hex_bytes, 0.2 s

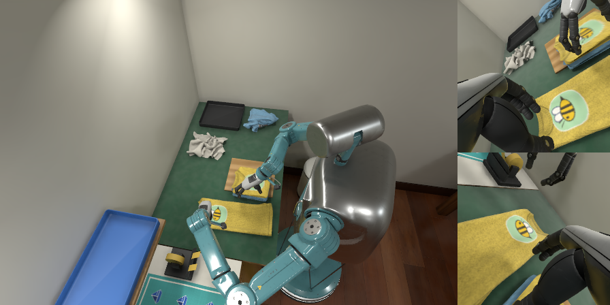R 45 1090 603, 0 100 0, -99 0 -14, 92, tips 15 -7 124, 21 100 125, 4 99 125. L -142 1037 461, 0 100 0, 8 0 -100, 39, tips 15 -20 124, 21 -74 125, 4 -74 126. Base. Camera 1195, -4 78 62, 100 5 0

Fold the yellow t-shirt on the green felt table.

8098078458008028A200080C7F07F380181F800800827800800800800800800800976800800800800800800800800800800800800
